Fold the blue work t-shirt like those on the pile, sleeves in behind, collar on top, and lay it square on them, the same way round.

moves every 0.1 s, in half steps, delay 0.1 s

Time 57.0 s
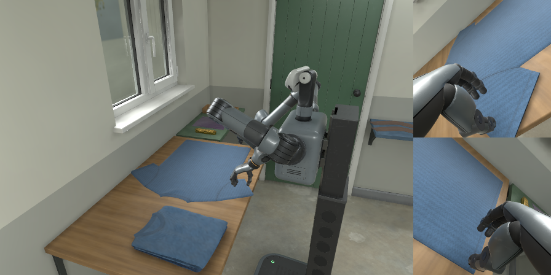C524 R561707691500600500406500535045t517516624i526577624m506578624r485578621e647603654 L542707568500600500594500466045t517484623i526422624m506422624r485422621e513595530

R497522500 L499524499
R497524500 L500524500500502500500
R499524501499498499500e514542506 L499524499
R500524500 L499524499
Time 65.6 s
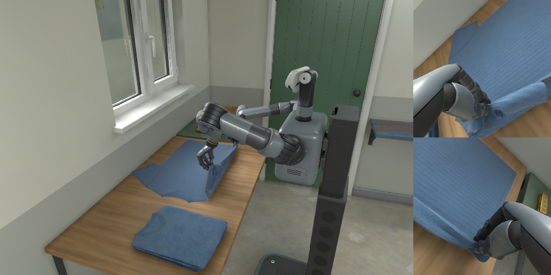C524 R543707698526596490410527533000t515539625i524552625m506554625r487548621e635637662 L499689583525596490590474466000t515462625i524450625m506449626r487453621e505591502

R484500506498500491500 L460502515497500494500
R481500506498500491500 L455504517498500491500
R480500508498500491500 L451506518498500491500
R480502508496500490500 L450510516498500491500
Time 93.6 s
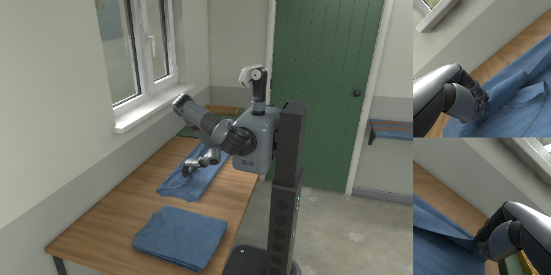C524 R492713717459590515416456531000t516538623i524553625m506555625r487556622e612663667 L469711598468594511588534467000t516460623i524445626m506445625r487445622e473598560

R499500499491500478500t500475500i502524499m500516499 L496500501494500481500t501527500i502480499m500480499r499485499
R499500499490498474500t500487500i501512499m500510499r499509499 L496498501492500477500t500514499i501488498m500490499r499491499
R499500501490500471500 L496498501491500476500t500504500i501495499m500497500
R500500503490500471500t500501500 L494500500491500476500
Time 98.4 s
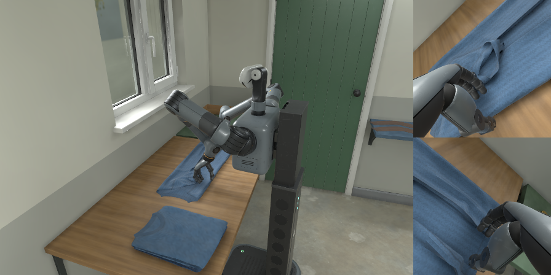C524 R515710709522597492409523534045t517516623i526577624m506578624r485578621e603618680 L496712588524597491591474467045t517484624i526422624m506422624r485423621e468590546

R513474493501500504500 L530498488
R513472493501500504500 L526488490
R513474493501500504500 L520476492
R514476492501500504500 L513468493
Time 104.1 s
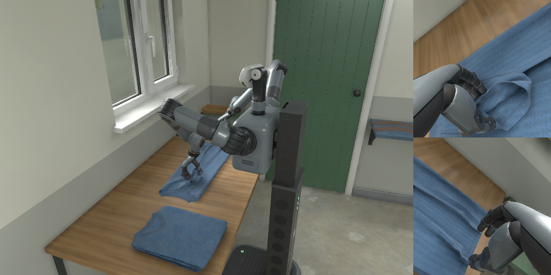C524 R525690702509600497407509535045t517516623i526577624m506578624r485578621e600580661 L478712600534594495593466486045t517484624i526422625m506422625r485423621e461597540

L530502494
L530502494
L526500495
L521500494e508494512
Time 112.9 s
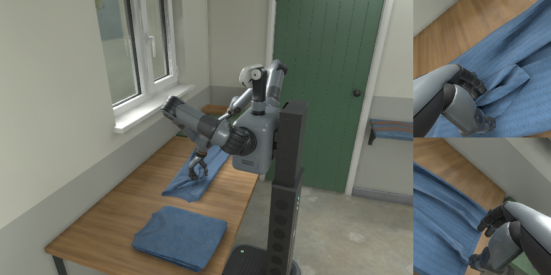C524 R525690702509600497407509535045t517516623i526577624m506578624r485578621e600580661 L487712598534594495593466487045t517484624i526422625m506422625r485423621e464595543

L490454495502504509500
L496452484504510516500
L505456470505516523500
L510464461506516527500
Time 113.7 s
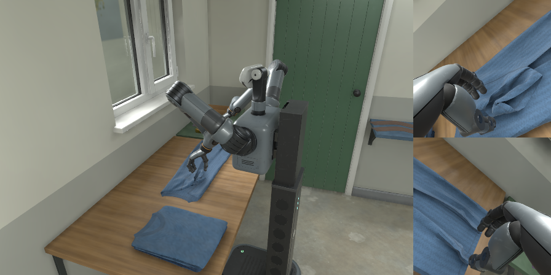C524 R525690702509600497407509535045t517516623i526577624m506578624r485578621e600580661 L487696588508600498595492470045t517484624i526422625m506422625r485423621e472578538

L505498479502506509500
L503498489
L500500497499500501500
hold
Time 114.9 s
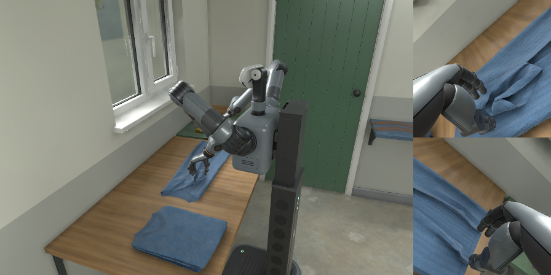C524 R525689702509600497407509535045t517516623i526577624m506578624r485578621e601580661 L487702587500600500594500465045t517484624i526422625m506422625r485423621e473581546

L497544511
L498540507
L498534504
L500526500
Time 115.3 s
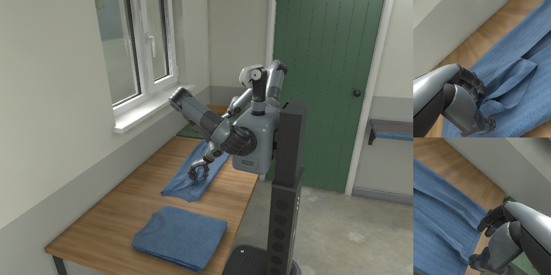C524 R525690702509600497407509535045t517516623i526577624m506578624r485578621e601580661 L486711590500600500594500466045t517484624i526422625m506422625r485423621e472590553

L500516500
L500508500
hold
hold
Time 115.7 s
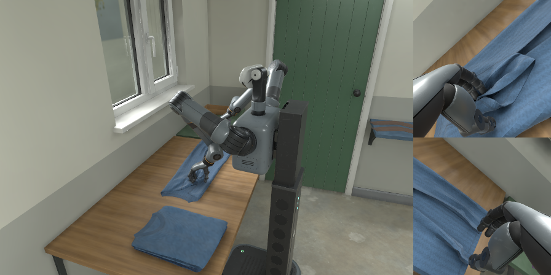C524 R525690702509600497407509535045t517516623i526577624m506578624r485578621e601580661 L486715591500600500594500465045t517484624i526422625m506422625r485423621e471594555

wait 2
Lt500495500i500505500m500505500r500505500
hold
Lt500495500m500505500r500505500
Lt500496500i500504500m500505500r500505500
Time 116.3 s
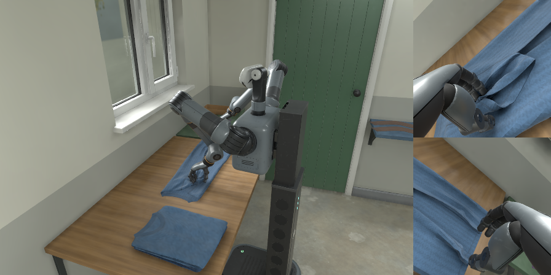C524 R525690702509600497407509535045t517516623i526577624m506578624r485578621e601580661 L486715591500600500594500465037t517480624i526426624m506426625r485427621e471594555

Lt500496500i500504500m500505500r500505500
Lt500496500i500504500m500505500r500505500
Lt500496500i500504500m500505500r500505500
Lt500496500i500504500m500505500r500505500
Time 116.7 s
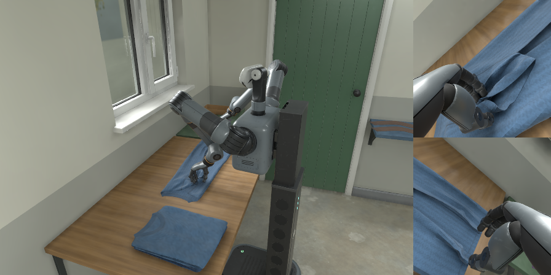C524 R525690702509600497407509535045t517516623i526577624m506578624r485578621e601580661 L486715591500600500594500465028t517476624i526431624m506432625r486432621e471594555

Lt500496500i500504500m500505500r500505500
Lt500496500i500504500m500505500r500505500
Lt500496500i500504500m500505500r500505500
Lt500495500i500504500m500505500r500505500
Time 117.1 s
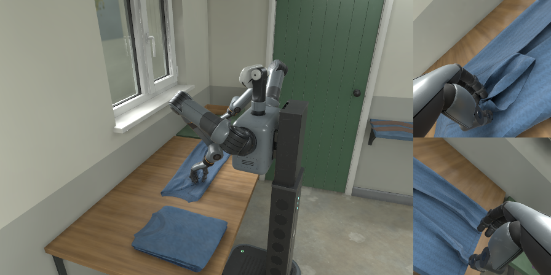C524 R525690702509600497407509535045t517516623i526577624m506578624r485578621e601580661 L486715591500600500594500465018t517471624i525436625m506438625r486438621e471594555

Lt500495500i500505500m500505500r500505500
Lt500495500i500505500m500505500r500506500
Lt500495500i500505500m500505500r500506500
Lt500495500i500505500m500505500r501506500
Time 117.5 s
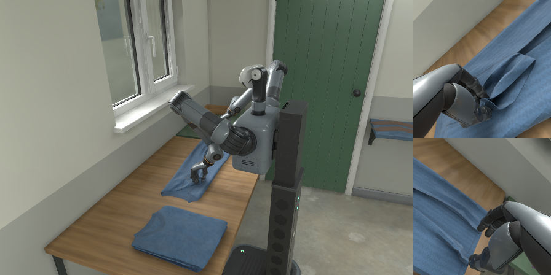C524 R525690702509600497407509535045t517516623i526577624m506578624r485578621e601580661 L486715591500600500594500465007t517466624i525441625m506444625r487445621e471594555

Lt500494500i500505500m500506500r501506500
Lt500494500i499505500m500506500r500505500
Lt500493499i499506499m500506499
Lt500497499i499507499
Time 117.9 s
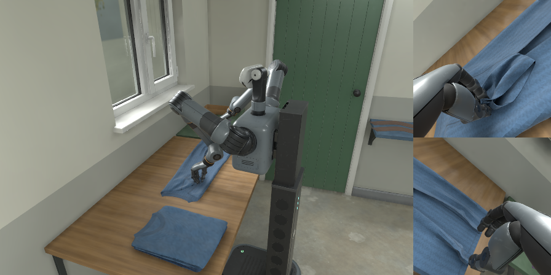C524 R525690702509600497407509535045t517516623i526577624m506578624r485578621e601580661 L486715591500600500594500465001t517464625i524445626m506448626r487452621e471594555

Lt500494498m500504498
Lt501482494i499509496m500507496
Lt503469488i499515493m500510495
Lt505461482i498519490m500512493
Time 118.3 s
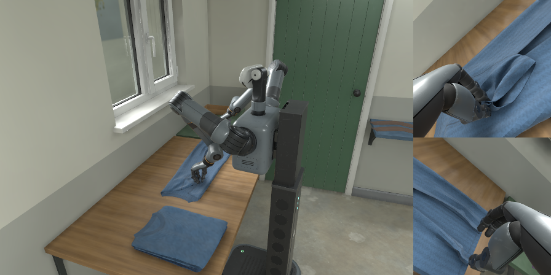C524 R525690702509600497407509535045t517516623i526577624m506578624r485578621e601580661 L486715591500600500594500465000t516464625i524447625m506449626r487452621e471594555

Lm500513493
hold
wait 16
L500492500
L500482500501500501500
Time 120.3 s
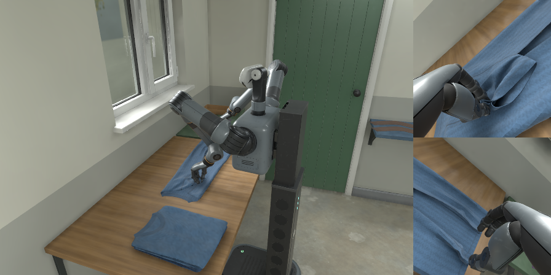C524 R525690702509600497407509535045t517516623i526577624m506578624r485578621e601580661 L486715591500600500594500466000t516461624i524447625m506448626r487452621e471594555

L497470500501500504500
L496460501
L493450504501500504500
L490444504503502506500
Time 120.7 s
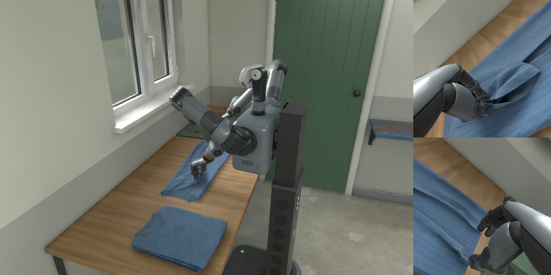C524 R525690702509600497407509535045t517516623i526577624m506578624r485578621e601580661 L485708591498600501594502466000t516461624i524447625m506448626r487452621e472588552

L486442505
L481442506500500503500
L474444507501500504500
L471446510
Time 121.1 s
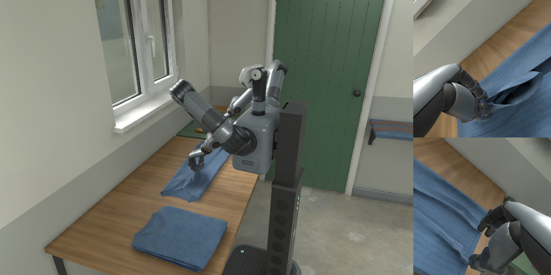C524 R525690702509600497407509535045t517516623i526577624m506578624r485578621e601580661 L482695592494600502593506465000t516461624i524447625m506448626r487452621e475579544

L466446513501500501500e512466454
L460450513500498503500
L458456514
L457460515501500501500
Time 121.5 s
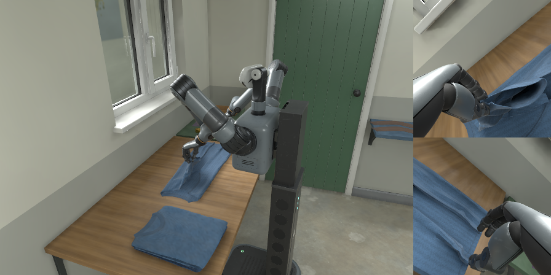C524 R525690702509600497407509535045t517516623i526577624m506578624r485578621e600580661 L474684595493600502594508466000t516461624i524447625m506448626r487452621e477571534

L453462517
L450464516499500499500
L446468518
L444472519500500497500
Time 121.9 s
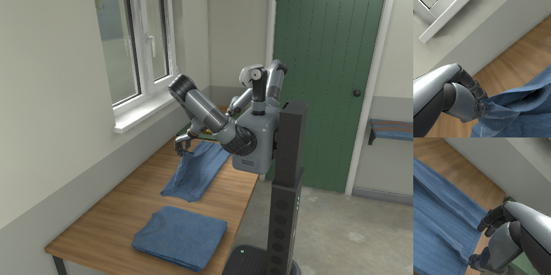C524 R525690702509600497407509535045t517516623i526577624m506578624r485578621e600580661 L463675599493600502594507465000t516461624i524447625m506448626r487452621e476569526

L444478519500500497500
L443486520500500497500
L443492520499500496500
L443498520e486518505
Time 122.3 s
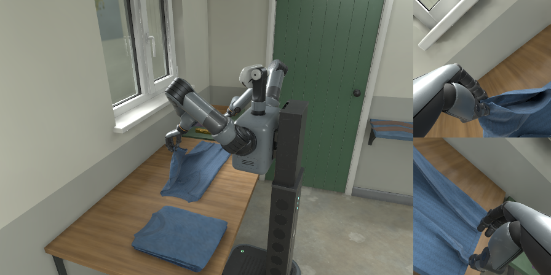C524 R525689702509600497407509535045t517516623i526577624m506578624r485578621e600580661 L451671603496600502594505465000t516461624i524447625m506448626r487452621e473572522

L441502522499500496500e487518509
L443504520
L448504518500500497500
L457504515500500497500
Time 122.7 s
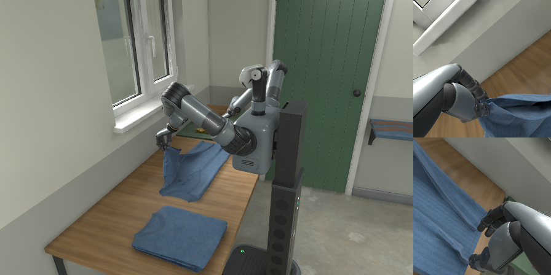C524 R525690702509600497407509535045t517516623i526577624m506578624r485578621e601580661 L438671608498600500594502465000t516461624i524447625m506448626r487452621e470576523

L470504512
L481504506500500500500
L491500502
hold
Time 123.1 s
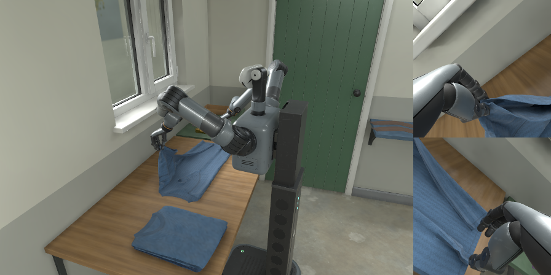C524 R525690702509600497407509535045t517516623i526577624m506578624r485578621e601580661 L432672610500600500594500465000t516461624i524447625m506448626r487452621e467580525

hold
hold
L500500500
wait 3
L509500498
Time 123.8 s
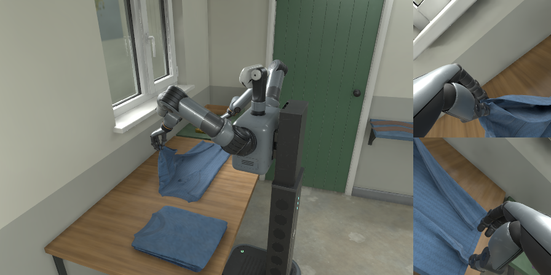C524 R525690702509600497407509535045t517516623i526577624m506578624r485578621e601580661 L432672610500600500594500465000t516461624i524447625m506448626r487452621e467580525

L517500492
L527498488500500503500
L537498484501500504500
L549500482503500506500
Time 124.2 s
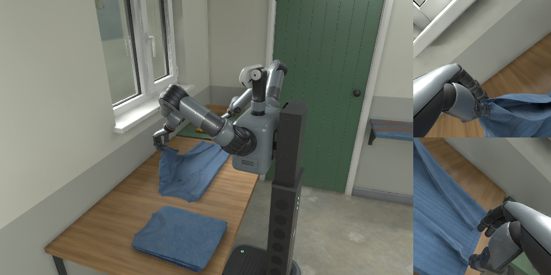C524 R525690702509600497407509535045t517516623i526577624m506578624r485578621e601580661 L436672608498600500594502465000t516461624i524447625m506448626r487452621e468579524

L556502478503500506500
L558502477501500507500e523472501
L556502478501500507500e523474504
L555506479503500506500e520480506
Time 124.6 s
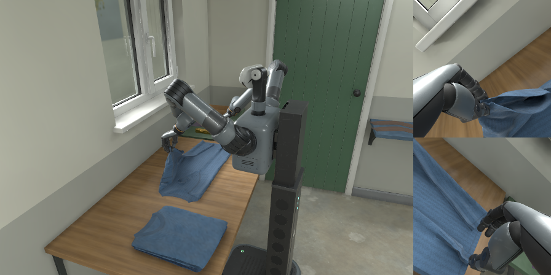C524 R525689702509600497407509535045t517516623i526577624m506578624r485578621e601580661 L448673604493600502594507466000t516461624i524447625m506448626r487452621e472573523

L555512479503500506500
L553520478501500507500
L552528479501502507500
L550536481503500506500
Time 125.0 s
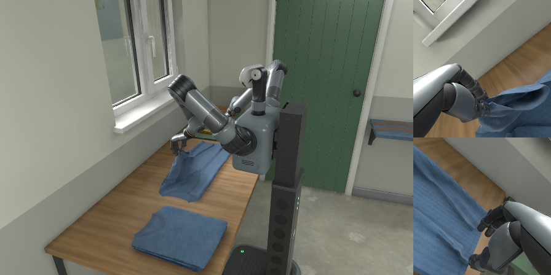C524 R525689702509600497407509535045t517516623i526577624m506578624r485578621e601580661 L460676599488599504593513466000t516461624i524447625m506448626r487452621e476570526

L547540481503500506500
L543540482500500506500
L542540483501500504500
L540542485501500504500
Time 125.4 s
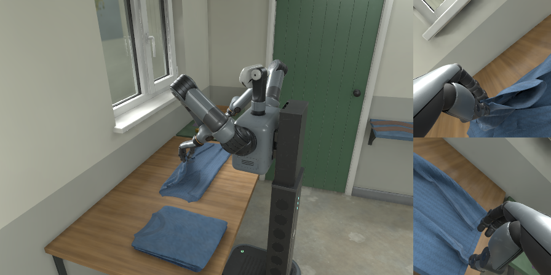C524 R525690702509600497407509535045t517516623i526577624m506578624r485578621e600580661 L470685595484598506592517466000t516461624i524447625m506448626r487452621e477571534

L536546486503500506500
L533550486503500506500
L532552487501500504500e503542562
L526548490501500504500
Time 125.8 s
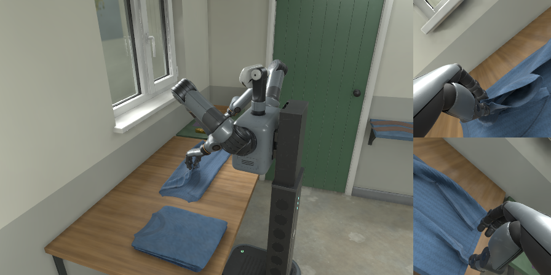C524 R525690702509600497407509535045t517516623i526577624m506578624r485578621e600580661 L478695592480598507592521466000t516461624i524447625m506448626r487452621e476578547

L519540491
L513530493501500501500
L507520496
L503510497
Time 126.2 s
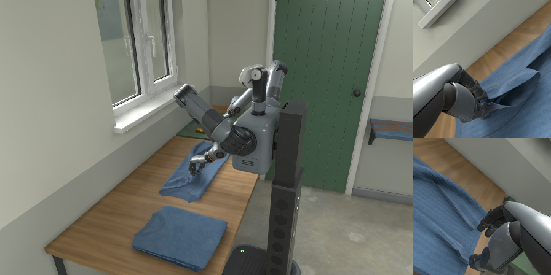C524 R525690702509600497407509535045t517516623i526577624m506578624r485578621e601580661 L481703590478597508591524466000t516461624i524447625m506448626r487452621e477587557

L501502499
hold
hold
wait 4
R493502501500502503500t500502500i500499500m500499500r500498500
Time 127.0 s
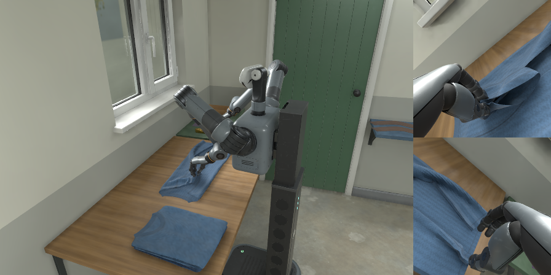C524 R525690702509600497407509535045t517516623i526577624m506578624r485578621e601580661 L482704590478597508591524466000t516461624i524447625m506448626r487452621e477588558

R486504502500504503500t500505500i500496500m500495500r500495500e487500507 L500502500
R477508502501506501500r500495500e491510514 L499506499
R467512503501508501500t500504500i500496500m500495500r500495500e509532527 L499508499
R460518504501510504500t500504500i500496500m500496500r500496500 L501508499
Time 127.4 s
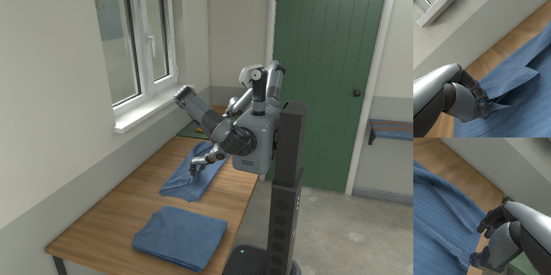C524 R521691702507600497408508538037t517520623i526574624m506573624r485573621e599581663 L481705590478597508591524466000t516461624i524447625m506448626r487452621e477589558

R456520505503512506500i500499500m500499500 L503508500
R459526505504512507500t501513497i499493499m500497499 L501510499
R460528504504512507500t500501500i500500501m500499500 L499510499
R466528502503512506500t501509498i500495499m500496499 L499510499
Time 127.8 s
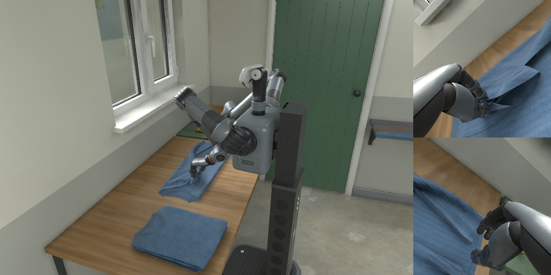C524 R512696704503600499411503546025t517528622i526569624m506570624r485570621e603595671 L482707590478597508591524466000t516461624i524447625m506448626r487452621e476591559

R472530502503512506500t500495502i500502501m500500501 L500510500
R479534503503510503500t500496501 L501510499
R483540502501506501500 L501510499
R483544502500504500500m500501500 L501510499
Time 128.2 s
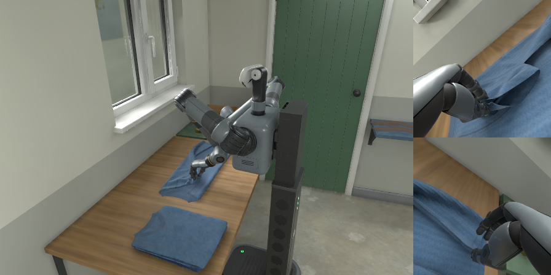C524 R506703704500600500415500553028t517526624i526570625m506569625r485570621e603607677 L482709590478597508591524466000t516461624i524447625m506448626r487452621e476593561

R486546502500504500500 L500510497
R490540501t500499500 L499510499
R494536500500504500500 L500508500
R497526500 L501504499
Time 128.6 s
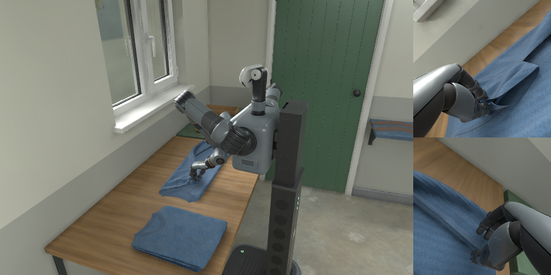C524 R503713705500600500417500555030t517524624i526570625m506570625r485570621e602619681 L482711590478597508591524466000t516461624i524447625m506448626r487452621e476595562

R499518499 L501502499
hold
hold
hold
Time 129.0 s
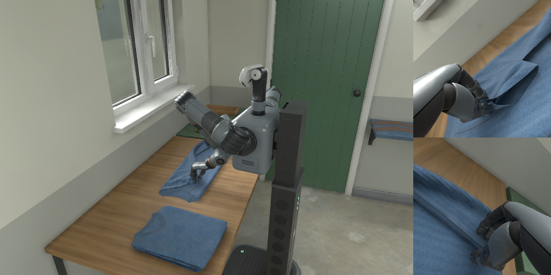C524 R503716705500600500417500556030t517524624i526570625m506570625r485570621e601623681 L482712590478597508591524466000t516461624i524447625m506448626r487452621e476596562

hold
R500500500
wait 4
R500502500t500502500i500496500m500498500r500497500
Rt500505500i499494500m500495500r500494500
R500502500i499493500
Rt500505500i499493500m500495500r501494500
Rt500504500i499493499m500495500r501494500
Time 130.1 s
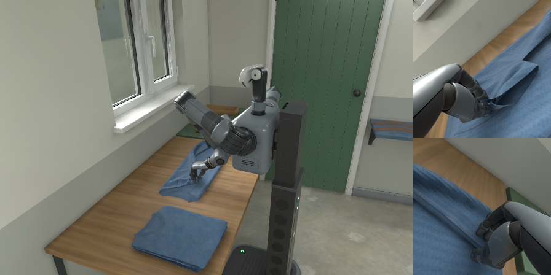C524 R503717705500600500417500556022t517527624i525565625m506566625r486565621e601624681 L482712590478597508591524466000t516461624i524447625m506448626r487452621e476596562

Rt500504500i499493499m500495500r501494500
Rt500504500i499493500m500495500r501494500
Rt500504500m500495500r501494500
Rt500504500i499495500m500495500r501494500
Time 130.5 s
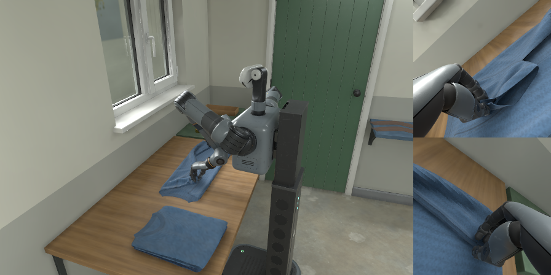C524 R503717705500600500417500556011t517532624i524557625m506561625r486558621e601624681 L482712590478597508591524466000t516461624i524447625m506448626r487452621e476596562

Rt500505500i499493499m500495500r501494499
Rt500505500i499493499m500495500r501494499
Rt500505500m500494500r500495500
Rt500506500m500494500
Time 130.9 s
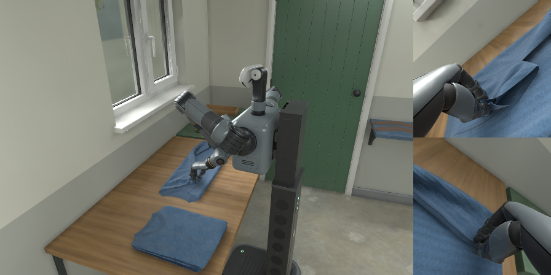C524 R503717705500600500417500556001t517536624i524551625m506555625r487551621e601624681 L482712590478597508591524466000t516461624i524447625m506448626r487452621e476596562

Rt500504499i500498499m500494499r500498500
Rt501510497i499493498m500498499
Rt503523491i499487494m500494496
Rt505535485i498481491m500492495
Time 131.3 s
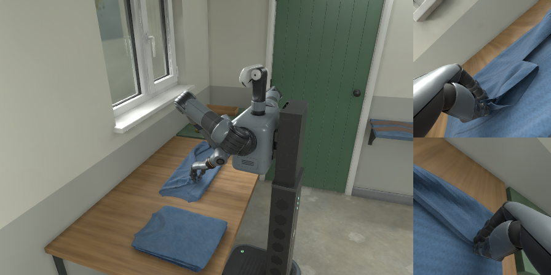C524 R503717705500600500417500556000t516536625i524550625m506549625r487548621e601624681 L482712590478597508591524466000t516461624i524447625m506448626r487452621e476596562

Rt505536483i498479490m500491495
hold
hold
R501498501
